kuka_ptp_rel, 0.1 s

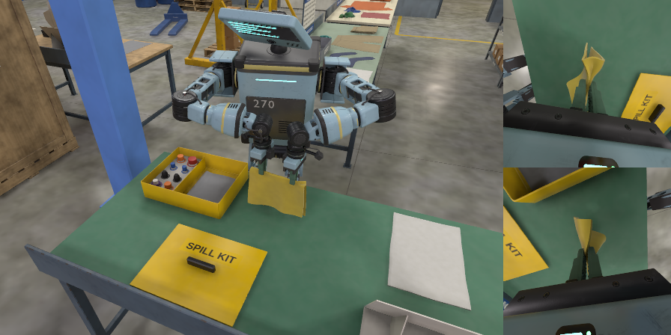R joints 100 17 -97 105 88 -83 18, 379 -17 200, 0 0 -100, -94 33 0, 6. L joints 108 30 -108 106 -86 75 145, 423 111 200, 0 -1 -100, 94 -33 0, 7. Torso joints 508. Base. Camera 1432 128 996, -79 -14 -59, -17 99 -1

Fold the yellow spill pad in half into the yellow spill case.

R: PTP_REL {A1 0.44, A2 -0.25, A3 0.46, A4 0.35, A5 0.65, A6 -0.58, A7 2.67}
R: GRIP(4.3)
L: PTP_REL {A1 0.33, A2 -0.13, A3 0.43, A4 -0.34, A5 0.63, A6 0.70, A7 -2.41}
L: GRIP(4.6)
